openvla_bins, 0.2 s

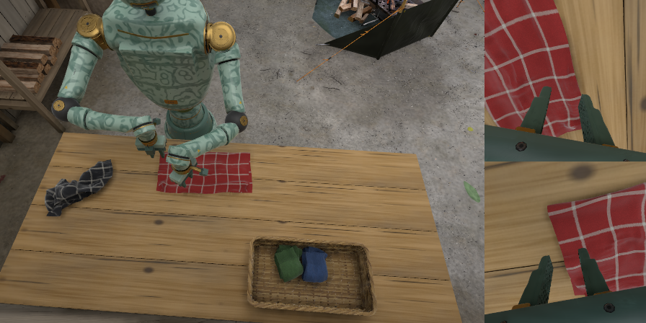R -366 -28 1189, -1 48 88, 100 0 1, 34. L -224 75 1113, -5 45 89, -49 76 -42, 37. Base. Camera 1900, 1 -48 -88

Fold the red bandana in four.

129 125 132 127 127 128 79 115 129 131 126 140 153 85 128 128 128
